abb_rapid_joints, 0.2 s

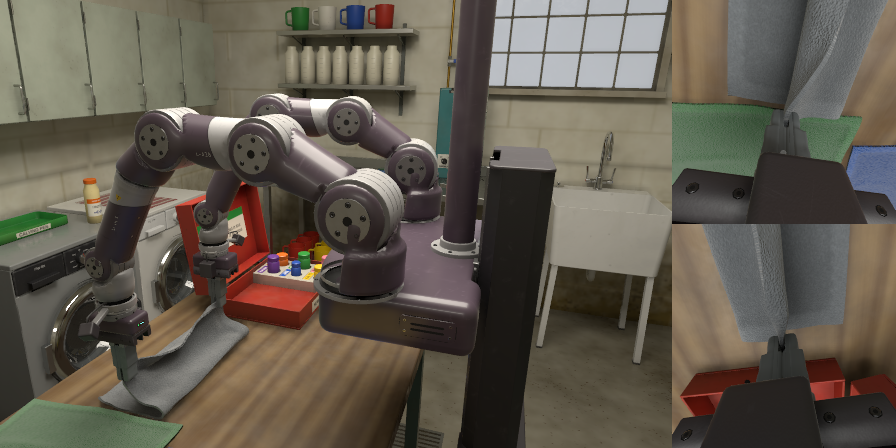R joints -9 55 21 76 0 29 -83, 505 -121 94, -2 0 -100, 100 3 -2, 4. L joints -1 61 14 76 0 30 -87, 516 181 82, -3 0 -100, -100 -3 3, 3. Torso joints 902. Base. Camera -116 814 623, 31 -91 -29, -94 -33 1
T_ROB_R: MoveAbsJ [-8.7,55.3,20.7,75.9,0.1,29.1,-83.3], vmax, fine, tool0;
T_ROB_R: g_MoveTo 4.5;
T_ROB_L: MoveAbsJ [-1.0,61.1,14.2,76.5,-0.1,29.9,-87.4], vmax, fine, tool0;
T_ROB_L: g_MoveTo 3.1;
Set_torso [902.4];
Set_base [0.0,0.0,0.0];

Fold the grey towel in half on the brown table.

T_ROB_R: MoveAbsJ [-8.4,64.6,17.4,66.0,-0.7,32.2,-82.9], vmax, fine, tool0;
T_ROB_R: g_MoveTo 1.5;
T_ROB_L: MoveAbsJ [-0.8,70.5,11.1,66.1,-0.2,33.3,-87.5], vmax, fine, tool0;
T_ROB_L: g_MoveTo 0.2;
Set_base [-0.1,-0.1,0.0];
